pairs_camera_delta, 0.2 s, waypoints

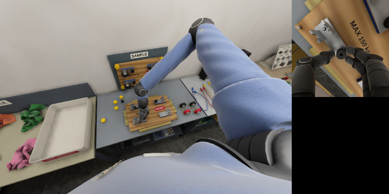R -20 186 867, 0 60 80, 38 -74 56, 29, tips 0 -26 176, 15 25 178, -15 25 178. Camera 864, 0 -61 -79

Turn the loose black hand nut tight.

position x=+1 y=+1 z=+1 rotation rx=-0.1 ry=-10.6 rz=-13.9 grip=+1 thumb thumb_x=+0 thumb_y=+0 thumb_z=+0 index index_x=+0 index_y=+0 index_z=+0 middle middle_x=+0 middle_y=-1 middle_z=+0
